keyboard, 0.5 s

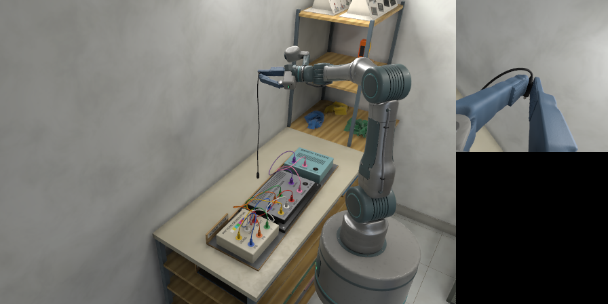R 125 599 1479, -92 13 36, 24 -54 81, 9. Base. Camera 1325, -1 55 83, 100 2 0

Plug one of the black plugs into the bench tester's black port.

> d19 r1 w24 k2 e3 j2 x3
